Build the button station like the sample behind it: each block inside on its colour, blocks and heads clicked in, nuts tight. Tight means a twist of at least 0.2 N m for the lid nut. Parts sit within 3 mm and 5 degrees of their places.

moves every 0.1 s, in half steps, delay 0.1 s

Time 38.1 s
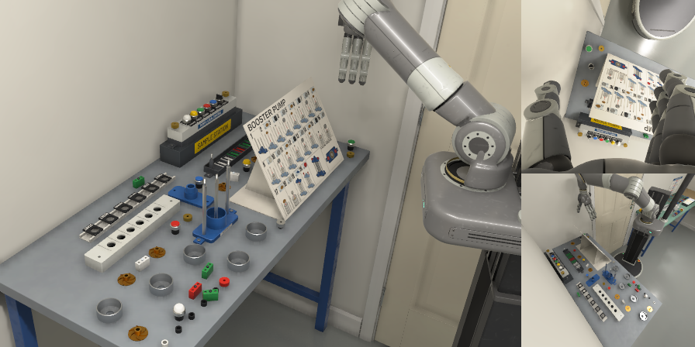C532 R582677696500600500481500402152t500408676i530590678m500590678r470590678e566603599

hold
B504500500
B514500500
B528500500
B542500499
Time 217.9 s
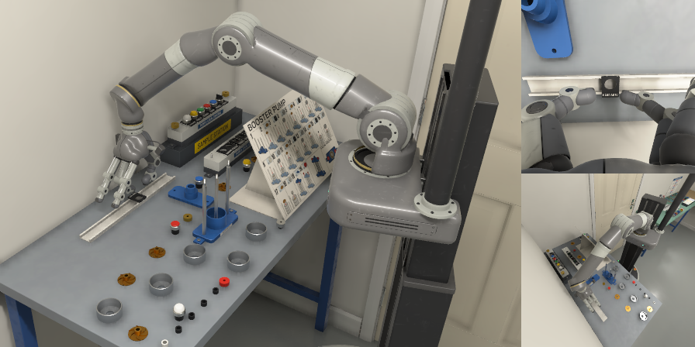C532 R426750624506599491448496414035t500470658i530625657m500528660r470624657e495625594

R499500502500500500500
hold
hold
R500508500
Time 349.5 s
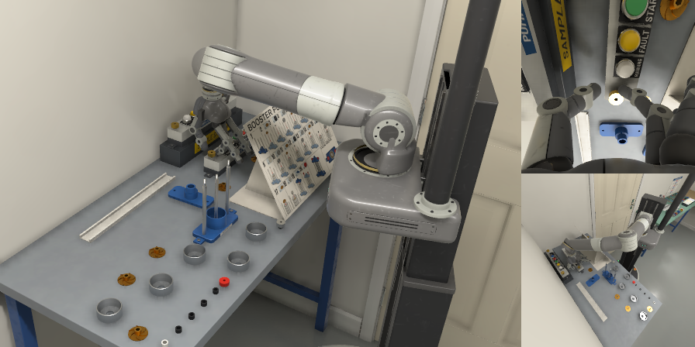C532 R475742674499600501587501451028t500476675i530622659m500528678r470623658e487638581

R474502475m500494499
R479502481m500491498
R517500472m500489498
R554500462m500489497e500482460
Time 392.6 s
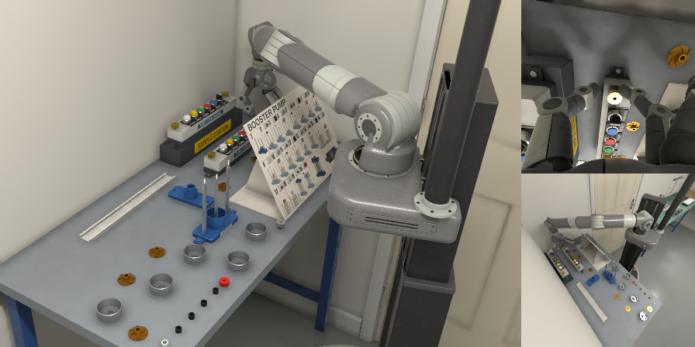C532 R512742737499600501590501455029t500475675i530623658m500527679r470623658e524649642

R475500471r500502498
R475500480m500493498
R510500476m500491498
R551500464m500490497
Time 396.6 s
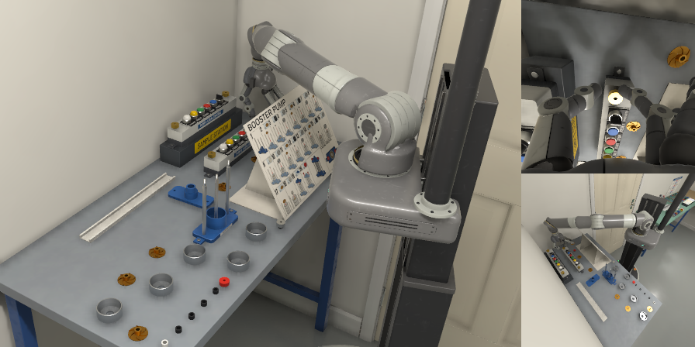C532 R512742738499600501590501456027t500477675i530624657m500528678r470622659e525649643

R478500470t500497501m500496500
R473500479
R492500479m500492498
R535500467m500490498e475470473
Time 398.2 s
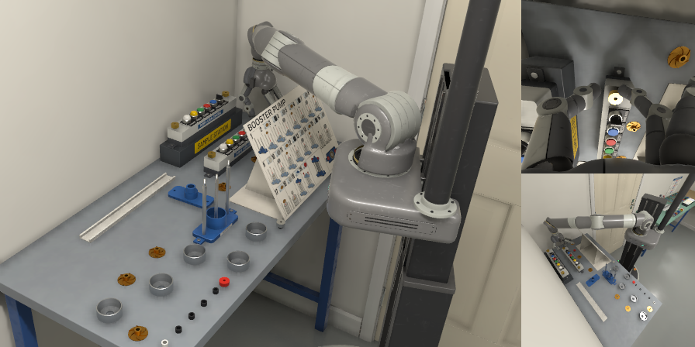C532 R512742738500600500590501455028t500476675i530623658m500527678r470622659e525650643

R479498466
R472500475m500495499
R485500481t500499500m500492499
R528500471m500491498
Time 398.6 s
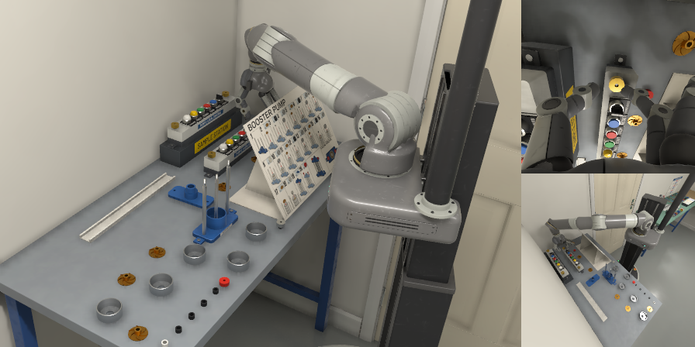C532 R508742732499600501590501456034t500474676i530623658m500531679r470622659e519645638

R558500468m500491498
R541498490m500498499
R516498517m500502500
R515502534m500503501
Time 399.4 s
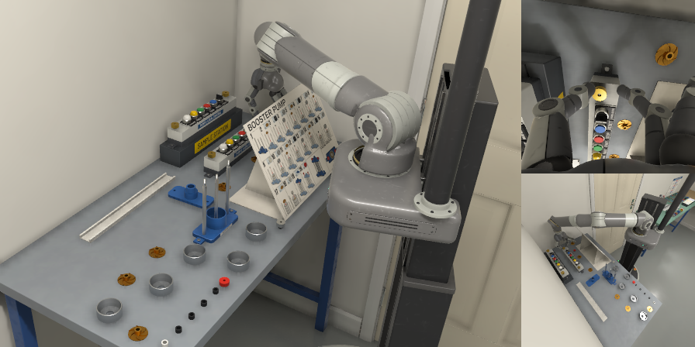C532 R519742735499600501590502456035t500466677i530623658m500525678r470622659e522643639

R442502526t500510498
R453502510t500503499
R487500488t500499500
R491498470t500497500
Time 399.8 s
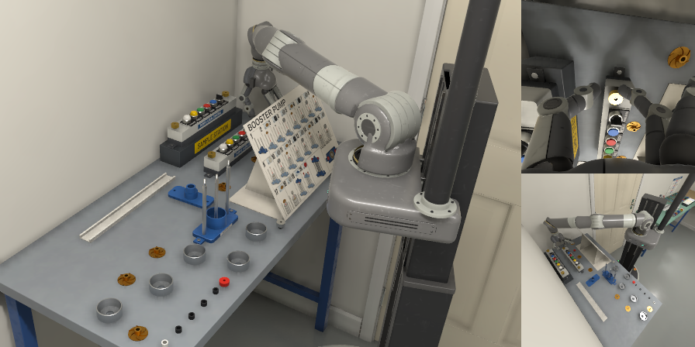C532 R512742738500600500590501455028t500476675i530623658m500527679r470622659e526649643

R482498465t500497501m500497499
R473500473
R479500481m500493498e478498483
R519500472m500491498
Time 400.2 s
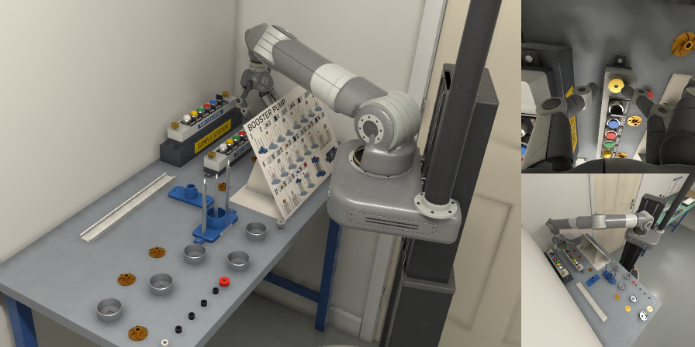C532 R509742732499600501590501455035t500473676i530623658m500531679r470622659e520645638

R557500465m500490498
R547498483m500497499
R517498514m500501500
R513502533t500503499
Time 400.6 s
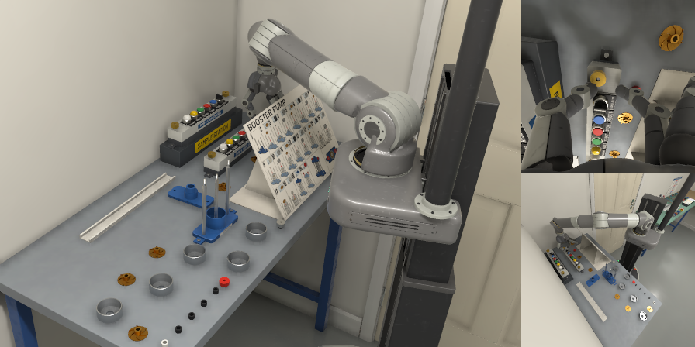C532 R515742728498600501590502456029t500470677i530623658m500522677r470622659e516640634

R522500538t500504499m500502501
R535500530
R531502520t500508498
R491502522t500510497
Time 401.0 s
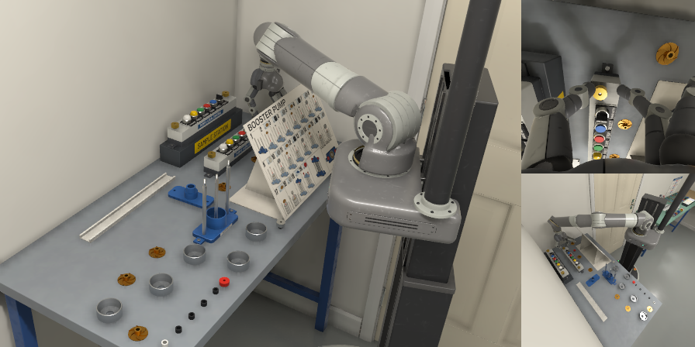C532 R518742735498600501590502456035t500466677i530623658m500525678r470622659e521643639

R445500529t500511497
R447500515t500505499
R480502490t500499501
R492498472t500497501
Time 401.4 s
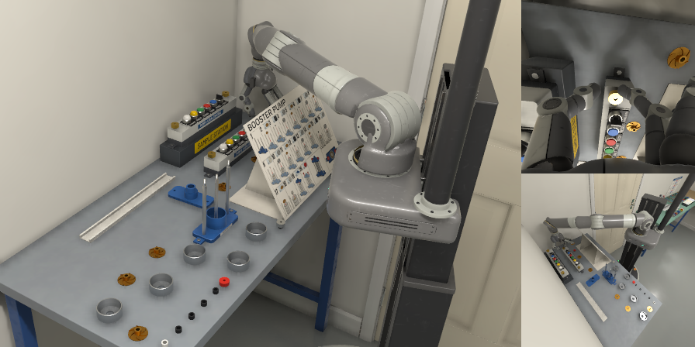C532 R512742739500600500589500455027t500476675i530623658m500527679r470622659e526650643

R483498466m500497499
R475500471
R470500480m500493498
R480500492m500491498
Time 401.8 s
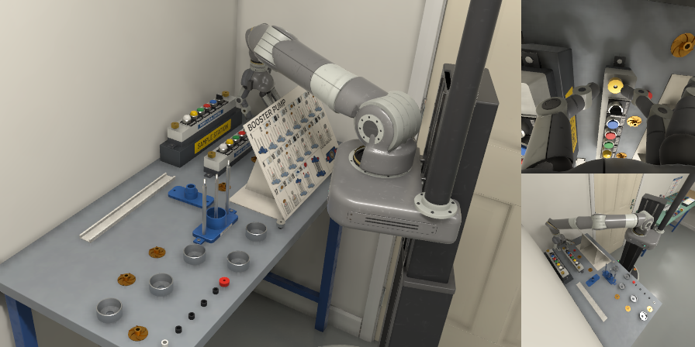C532 R509742733499600501590501455034t500474676i530623658m500531679r470622659e520645638

Rm500490497
Rm500489497
Rm500489497
R499498502m500488497
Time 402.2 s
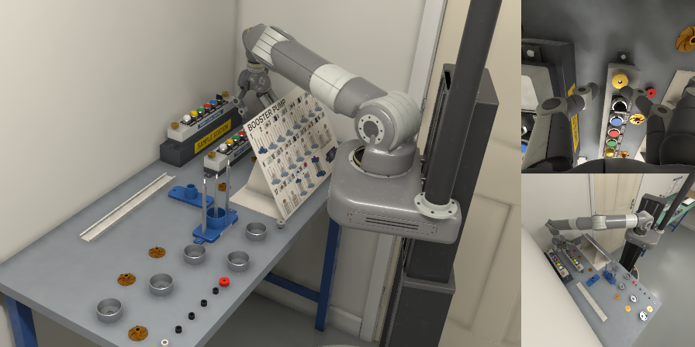C532 R507742732499600500589501455032t500473676i530623658m500529679r470622659e519645637

Rm500488497
Rm500488497
hold
R509498499m500488496
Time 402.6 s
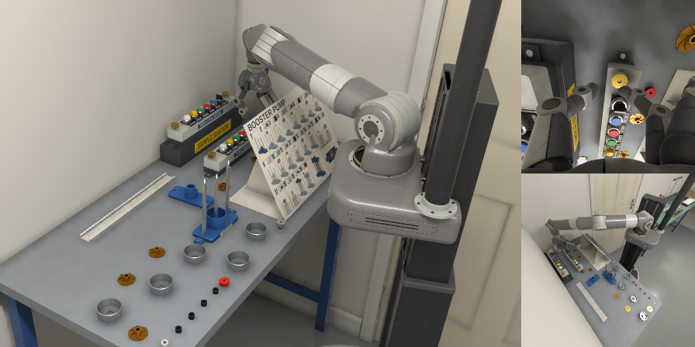C532 R507742731499600500589501455030t500473676i530623658m500527679r470622659e518645637

R542498480
R563498471m500491497
R541498490m500500501
R514500517m500507503
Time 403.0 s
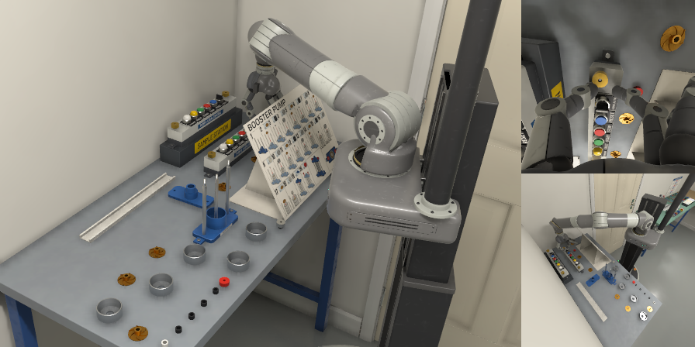C532 R515742728498600501590502456023t500470676i530623658m500516675r470622659e517639634

R515502534m500508502
R524502537t500504499m500506501
R535502528t500506499
R525502520t500508498
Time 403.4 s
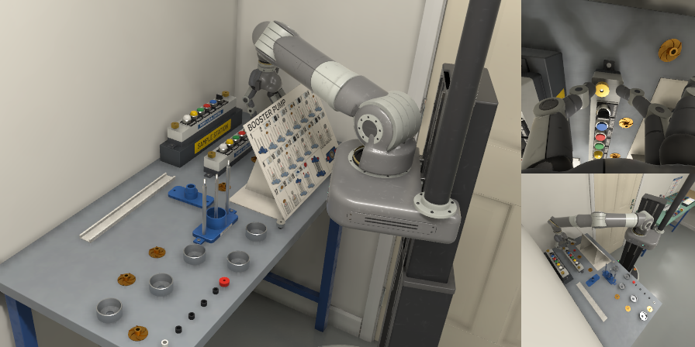C532 R517742734498600501590502456033t500467677i530623658m500524678r470622659e521642638

R480502523t500510498
R444502526t500509498
R453502509t500503499
R486502485t500499500
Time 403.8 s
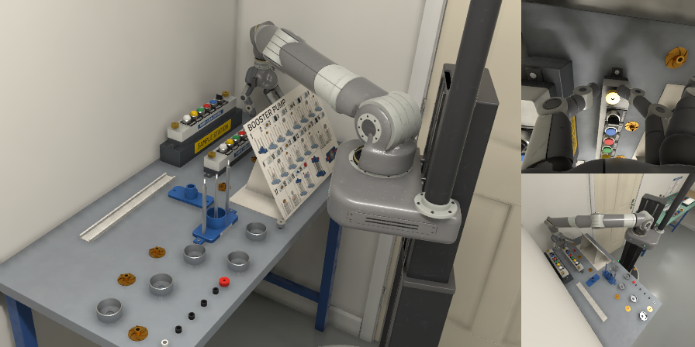C532 R512742739499600500590501456027t500476675i530623658m500526678r470622659e526648643

R491498470t500497501e467478473
R481500467m500498500e463486470
R472500475m500496500e472490475
R479500481m500493499
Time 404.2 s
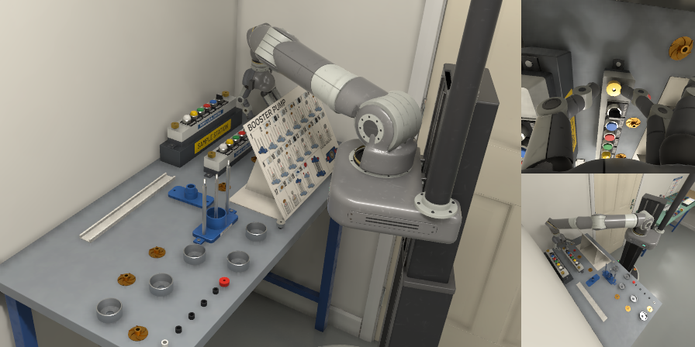C532 R510742734499600501590501456034t500474676i530623658m500531679r470622659e521646639

R519498472m500490498
R557500463m500490498
R547498483m500496499
R517498514m500501500
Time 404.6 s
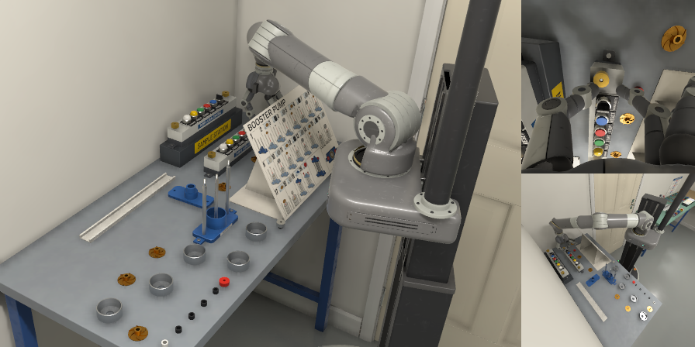C532 R515742727498600501590502456028t500471677i530623658m500523678r470622659e516640634

R513502533
R522502538t500503499m500502500
R535502530
R533502521t500507498m500501500
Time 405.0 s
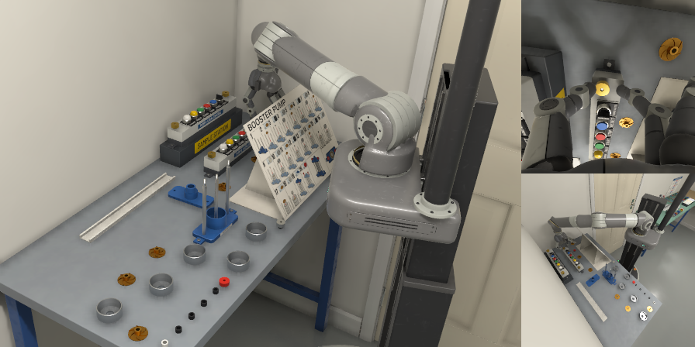C532 R516742733498600501590502456034t500467677i530623658m500524678r470622659e520642638

R509502519t500510497
R479504514t500511497
R466502494500498500500t500506499
R473504473500490500500t500500501
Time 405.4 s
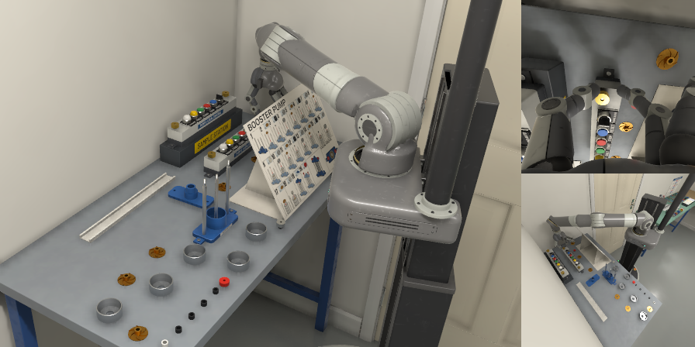C532 R517742737499600500590501456026t500475675i530623658m500525678r470622659e524646642

R484500476500460500500t500497501
R497500491500428500500
R503500503500412500500t500498500
R503500503500416500500t500499500
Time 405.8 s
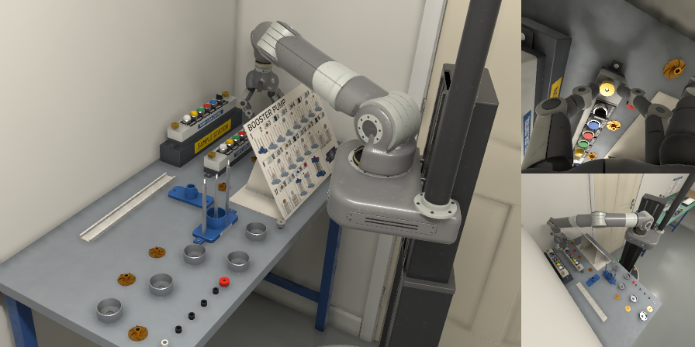C532 R514743733499600500600501492028t500473676i530623658m500525678r470622659e522643639

R500498500500450500500
R500498500500484500500
hold
hold
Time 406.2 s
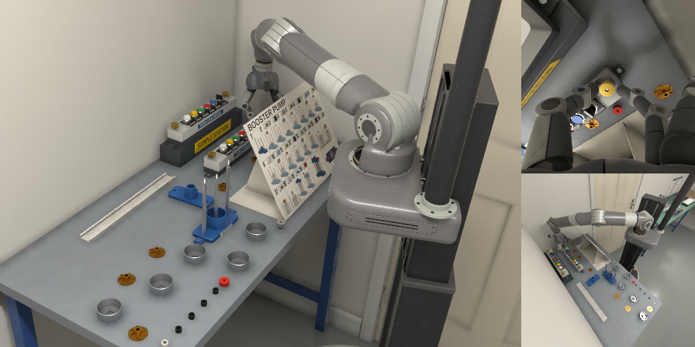C532 R514742734499600499597501524029t500472676i530623658m500525678r470622659e524641641

R500500500500502500500t500504500m500496500r500503497
R500500500500504500500t500505500
R500500500500508500500t500505500m500496500
R500500500500514500500t500499500m500496500r500503497
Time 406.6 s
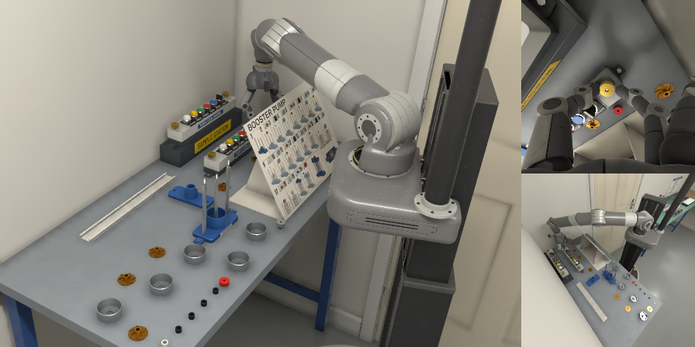C532 R514742734499600499598502522024t500475676i530623658m500522678r470621660e524641641

R503500499500528500500m500496500e489510495
R503500499500542500500m500495500
R498500499500548500500m500495500
R498500499500548500500t500506498i500501499m500494498
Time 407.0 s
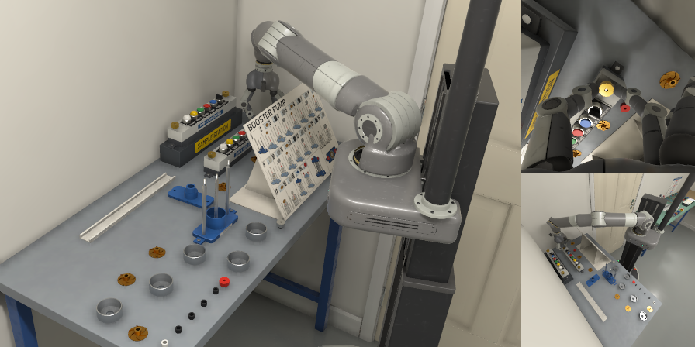C532 R514742733499600500600501497022t500473676i530623658m500518678r470621661e523643640

R499500497500548500500t500516495i500498502m500479491r500501499
R499500497500548500500t500525490i500494505m500466482r500497502
R499500497500548500500t500527488i500491507m500462478r500494505
R499500497500550500500t500527488i500491507r500493505
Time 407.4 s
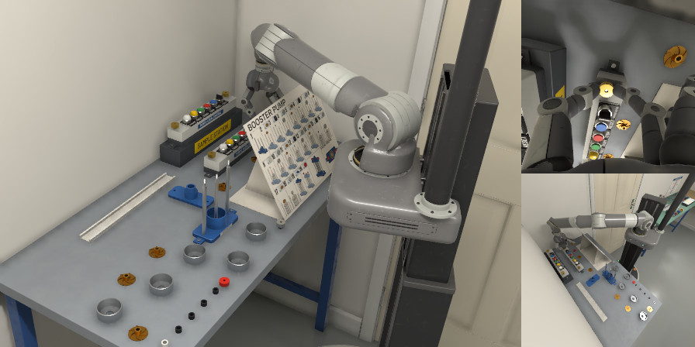C532 R514743733499600500592501461019t500475676i530619662m500517678r470616664e521644639

R499498497500550500500i500494504m500462479r500495503
R499498497500546500500i500497502r500496503
R499498497500528500500r500493504
hold
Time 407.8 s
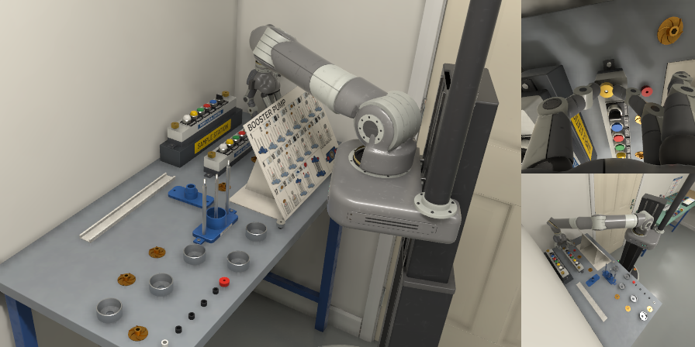C532 R514743734499600501573501432018t500475675i530606672m500517678r470610669e519646638

Ri500502498r500497502
Rt500525490r500495502
R499500497500500500500
hold
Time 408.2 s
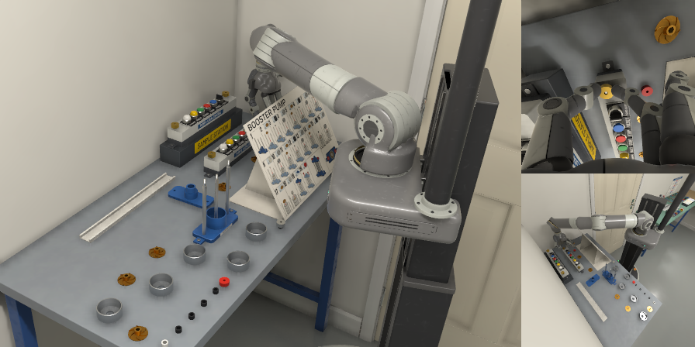C532 R515742734499600501572501430015t500477675i530603674m500515677r470602673e519646638

Rr500495502
R492506493t500521491m500471483r500495502
hold
Ri500506497m500472483
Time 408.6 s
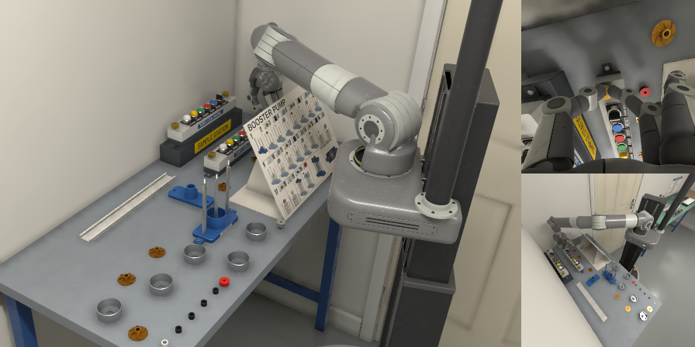C532 R516741735500600502571502430001t500485672i530602674m500509675r470596675e519645638

R486512491t500512495i500510494m500476487r500503499
R482512490497496501500t500502499i500514490m500493495r500514493
R482512490497494501500t500491503i500510493m500511502r500524485
R483512488497494503500t500487504i500513489m500517503r500521486
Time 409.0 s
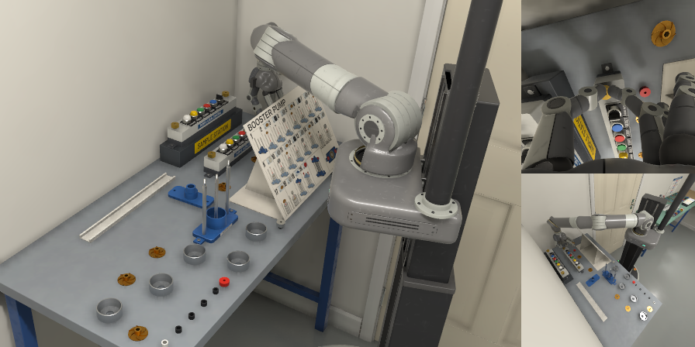C532 R516741735500600502572502431001t500485672i530613667m500510675r470604672e519645638

R485512489497494501500t500484505i500509492m500518504r500515488
R495512496498494499500t500485504i500505496m500515503r500509493
R502508501498488499500t500489502i500503497m500505501
R506500502500480500500t500498500m500499500
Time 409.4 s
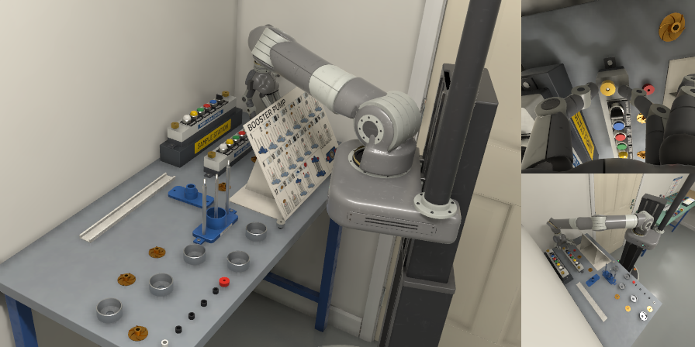C532 R513743733499600501575501434034t500470676i530619662m500528678r470624657e519646637

R504500501500462500500t500503499i500505496
R502500501500440500500i500505496
R500500500500428500500
R500500500500426500500i500505496
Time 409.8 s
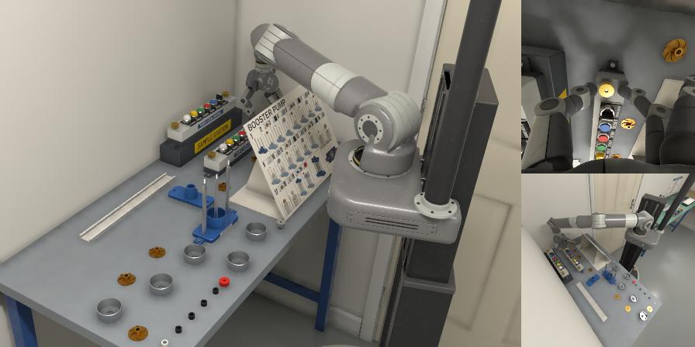C532 R514743733499600501593501464032t500470676i530621660m500526678r470625657e520644639

R499500502500424500500
R499500502500424500500
R498498499500446500500
R498498499500476500500
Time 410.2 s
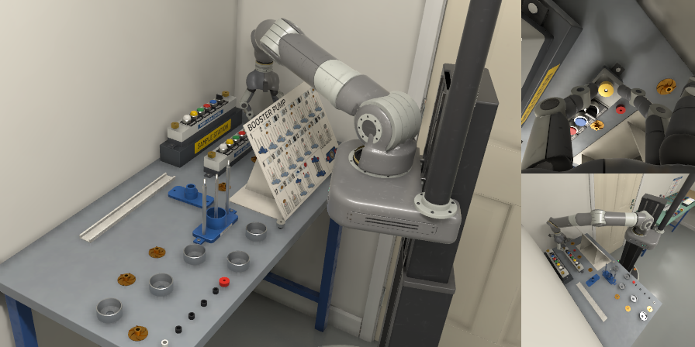C532 R514743734499600500598501519031t500471676i530623659m500526678r470625657e524641641

R498500499
hold
Rm500499500
R501500498500502500500t500505500m500495500
R501500498500504500500
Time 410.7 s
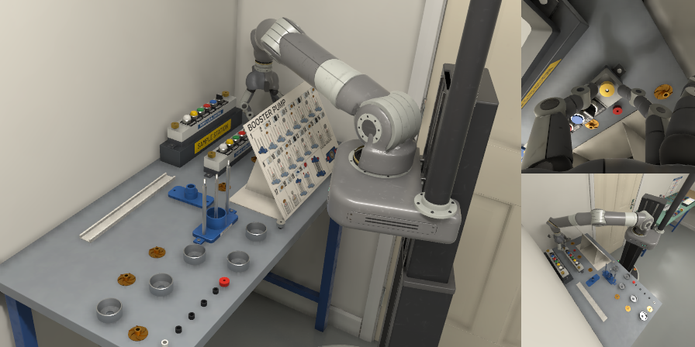C532 R513742734499600500597501524031t500471676i530623659m500526678r470625657e524641641

R500500500500508500500t500505500m500495500
R500500500500510500500t500499500m500494500
R502500501500520500500t500499500
R500500500500536500500t500507498i500501499m500491497r500499501
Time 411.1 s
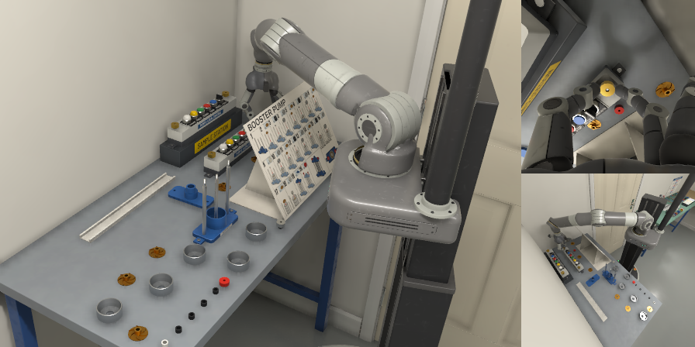C532 R513743733499600500598501519023t500474676i530623659m500521679r470625657e524641641

R498500499500546500500t500518494i500498502m500478490r500496504
R499500497500550500500t500527489i500494505m500465481r500492507
R501498498500550500500t500527488i500492507m500463480r500491507
R502498501500548500500t500527488i500491507m500463480r500492507e488512490
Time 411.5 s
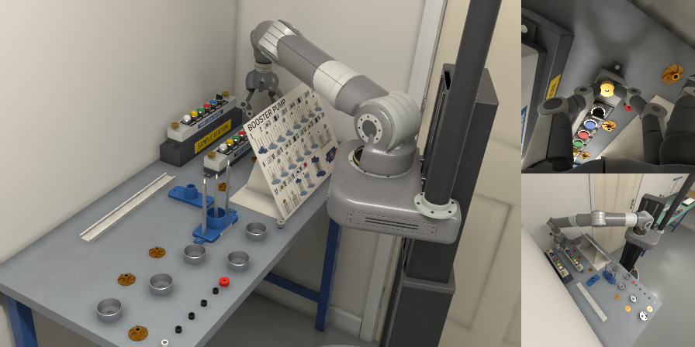C532 R513743733499600500599501487018t500476676i530620661m500518678r470621660e522642640

R500500500500548500500i500493505r500492506
R501500498500548500500i500495504r500492505
R501500498500550500500r500492505
R502500501500550500500i500498501r500493504
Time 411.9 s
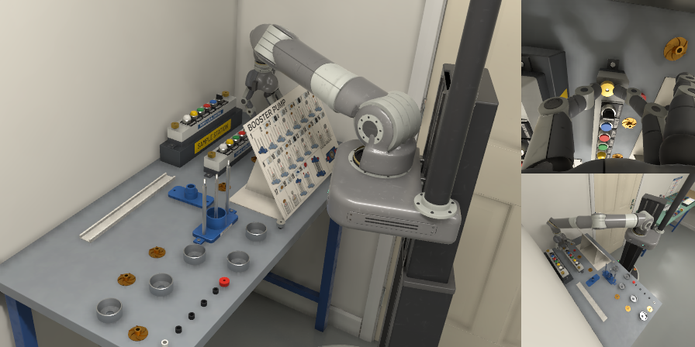C532 R513742733499600501588501452017t500477675i530611669m500518677r470611668e520645638

R502500501500536500500r500492504
R503500499500516500500
Ri500503498r500494503
R501502498500502500500r500494503
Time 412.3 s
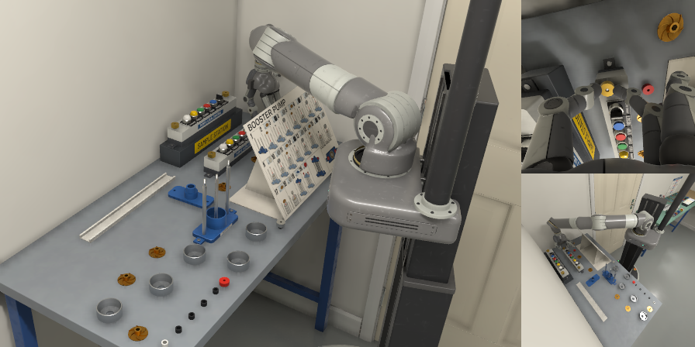C532 R513742733499600501573502432017t500477675i530604673m500518678r470601673e519646638

hold
Rt500524490m500464481
Rt500512496i500501499m500482493r500500499
Rt500499500i500499500m500500501r500503499
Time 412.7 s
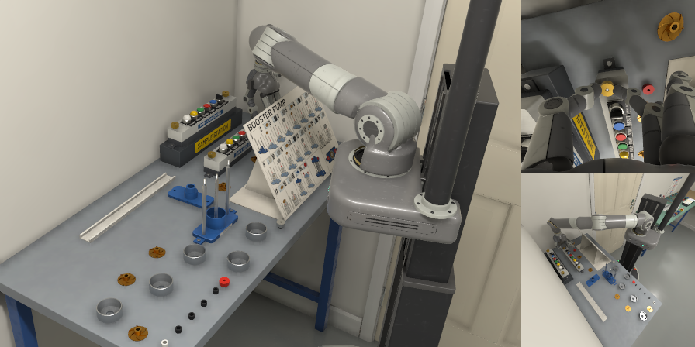C532 R513742733499600501573502432017t500477675i530605672m500518677r470596676e519645637

Rt500498500m500501500r500503499
Rt500498500i500503498m500503500
Rt500497499i500505497m500503499
Rt500492500i500513492m500511500r500508495
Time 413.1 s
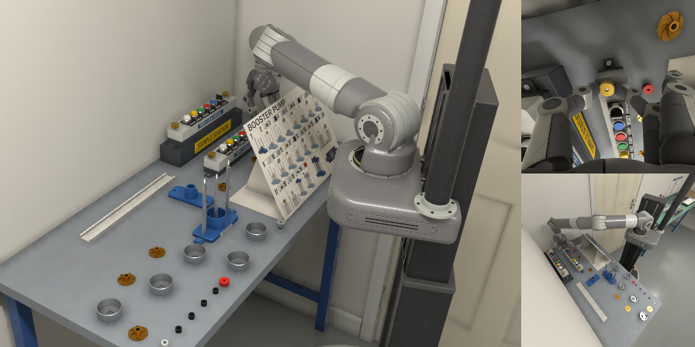C532 R513742733499600501573502431023t500474676i530599676m500520678r470599675e519645637

Rt500481500i500518488m500518500r500516490
R500498500i500514490m500518500r500516490
Rt500490500i500514489m500516500r500515490
Ri500510491m500508500r500512491
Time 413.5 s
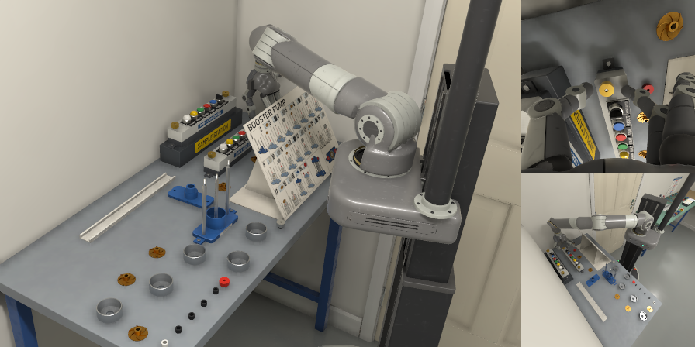C532 R514743733499600501572501431052t500460676i530613667m500536678r470612667e519646638

Ri500508493m500501500
Rr500505496
R500498500i500503498
R500494500r500501499
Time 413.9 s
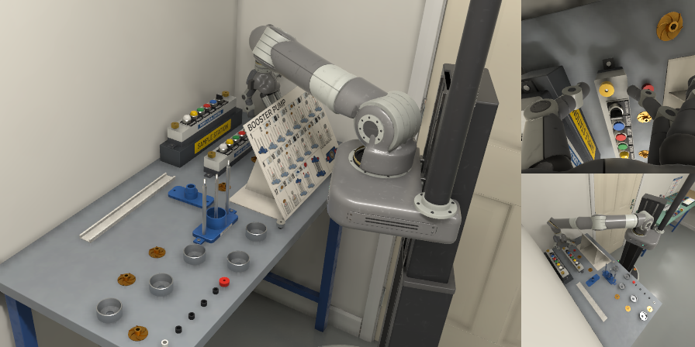C532 R514742733499600501572502431061t500457675i530623658m500542678r470624658e519646638

R500484500m500499500
R500474500r500501499
R500468500r500502498
R500466500
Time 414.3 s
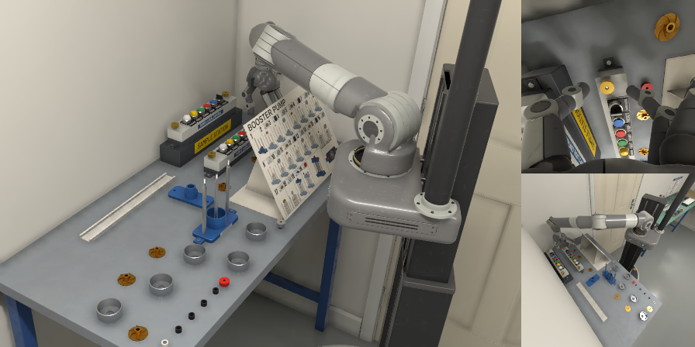C532 R514739733499600501572502431060t500457675i530625657m500541678r470623659e519644637

R496456492
R493446483r500503497
R483434467
R473430452499500497500
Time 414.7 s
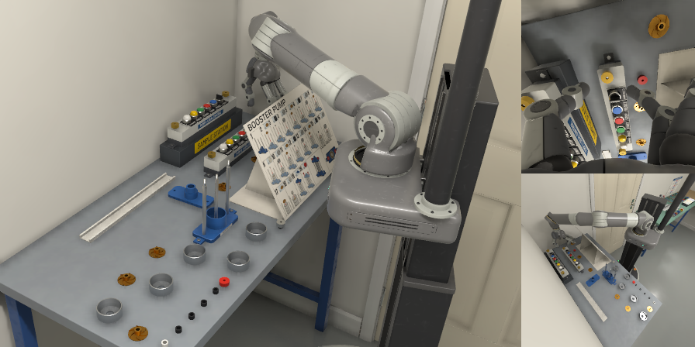C532 R513730732499600501573502431060t500457675i530625657m500541678r470622659e518637635

R469430444
R470436447
R477446451e476464457
R486458458496500499500
